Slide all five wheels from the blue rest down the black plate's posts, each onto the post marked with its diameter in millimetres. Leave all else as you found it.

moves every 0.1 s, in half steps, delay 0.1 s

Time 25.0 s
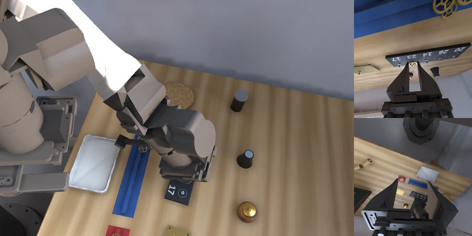C556 R452604294500600500496500600075 L519653314558580489530491595022

hold
L499506502500500500510
L500502500
L497502498
L497502498
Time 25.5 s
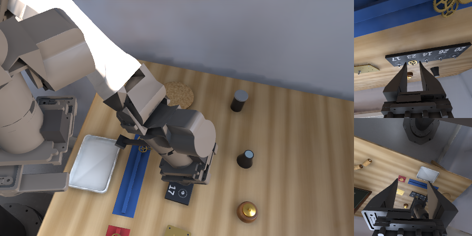C556 R452604294500600500496500600075 L519653314559580489529491595032

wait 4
L499484502499502502503
L496466507499508502500
L487452511499520502500
L478448522497532501500
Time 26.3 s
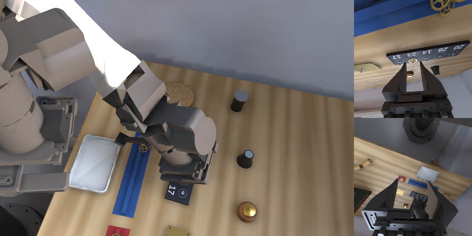C556 R452604294500600500496500600075 L519650314558581488532492594035

L471456534497540501500
L461470542497542501500
L456484544499542502500
L450492542498544503500
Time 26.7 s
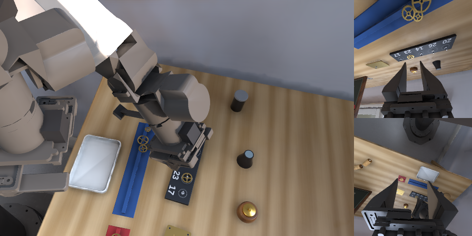C556 R452604294500600500496500600075 L514644320553581474552493585035

L451498541498544503500
L452500539498544503500
L453504540501544503500
L453506540501544503500
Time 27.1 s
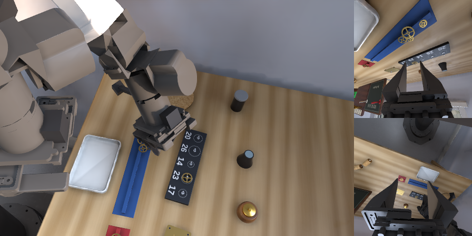C556 R452604294500600500496500600075 L505645327542582461573496569035

L452510542500544504500
L453514540500540504500
L464520530501530503500
L477522519
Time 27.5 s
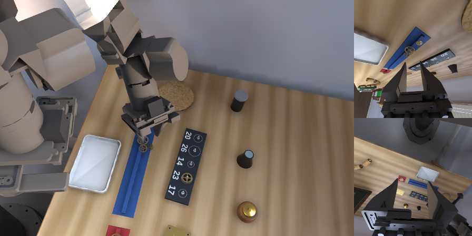C556 R452604294500600500496500600075 L497647334529583453587497548035

L489514510
hold
hold
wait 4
L495520504497500501500
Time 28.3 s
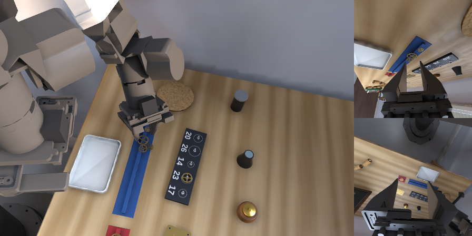C556 R452604294500600500496500600075 L495649335527584452590497544035

L491534504
L492536502
L495528504499500502500
hold
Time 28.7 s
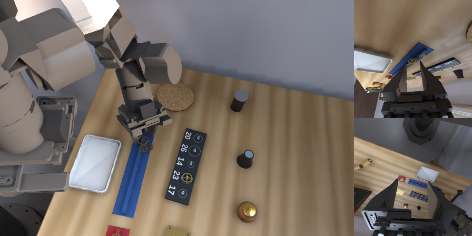C556 R452604294500600500496500600075 L494654335527583451590497544035

hold
hold
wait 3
L498502499499500502496
L499500497500500500500
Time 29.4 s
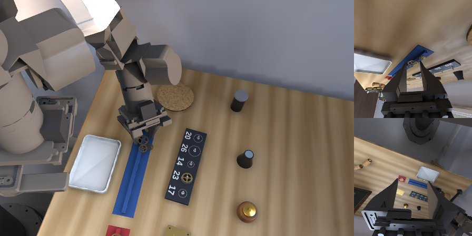C556 R452604294500600500496500600075 L494654336526583451590498545034

L502500501500500500496
L502500501
L499500497500500500496
L502500501
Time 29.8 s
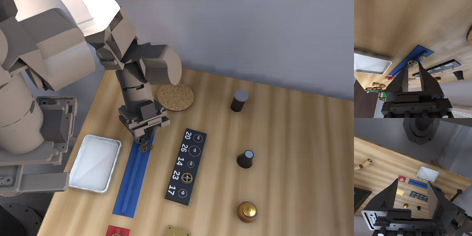C556 R452604294500600500496500600075 L494654335526583451590498544025

L502500501500500500496
hold
hold
L506480497500496500500
L513464494500492500500
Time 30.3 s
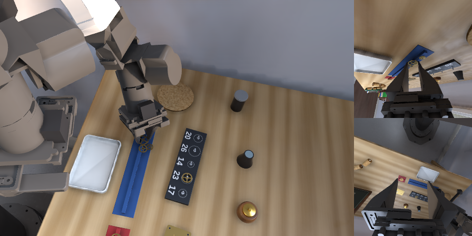C556 R452604294500600500496500600075 L494654335526583451590498544025

L526460495500480500500
L540468491502468501500
L554474490502460501500
L565478487503458499500
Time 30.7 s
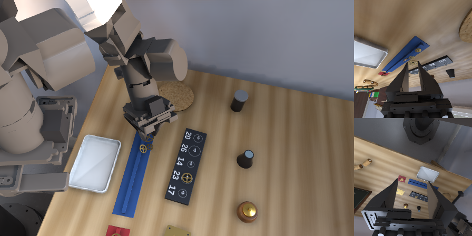C556 R452604294500600500496500600075 L498649335531584456583499556025

L568488487503456499500
L565500487503456502500
L563506488502454504500
L563508488502454504500
